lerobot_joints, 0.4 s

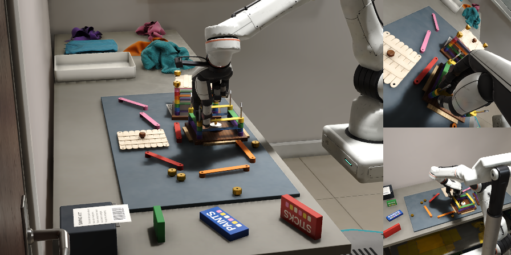R joints -17 21 93 -65 98 87, 606 34 85, -3 0 -100, 0 -100 0, 12, tips 21 49 177, 34 82 178, 9 83 178, -14 60 80, -31 59 72. Torso joints 374. Base. Camera 981 1706 711, -18 -92 -36, -98 20 0
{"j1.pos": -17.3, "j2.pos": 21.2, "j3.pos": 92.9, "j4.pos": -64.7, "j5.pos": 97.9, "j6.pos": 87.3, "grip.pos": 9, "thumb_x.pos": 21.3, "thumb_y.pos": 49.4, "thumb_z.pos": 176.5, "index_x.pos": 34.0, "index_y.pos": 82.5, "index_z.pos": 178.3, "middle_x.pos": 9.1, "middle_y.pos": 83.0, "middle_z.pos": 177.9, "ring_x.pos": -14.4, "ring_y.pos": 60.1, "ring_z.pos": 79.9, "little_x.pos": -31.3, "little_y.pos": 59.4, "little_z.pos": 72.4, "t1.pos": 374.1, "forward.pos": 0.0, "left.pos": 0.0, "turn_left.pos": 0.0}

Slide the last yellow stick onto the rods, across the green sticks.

{"j1.pos": -17.3, "j2.pos": 21.4, "j3.pos": 93.0, "j4.pos": -64.6, "j5.pos": 97.6, "j6.pos": 87.4, "grip.pos": 12, "thumb_x.pos": 21.3, "thumb_y.pos": 46.8, "thumb_z.pos": 176.6, "index_x.pos": 34.0, "index_y.pos": 84.8, "index_z.pos": 178.2, "middle_x.pos": 9.3, "middle_y.pos": 85.1, "middle_z.pos": 177.8, "ring_x.pos": -14.3, "ring_y.pos": 59.4, "ring_z.pos": 79.6, "little_x.pos": -30.7, "little_y.pos": 59.4, "little_z.pos": 72.3, "t1.pos": 374.1, "forward.pos": 0.0, "left.pos": -0.1, "turn_left.pos": 0.0}
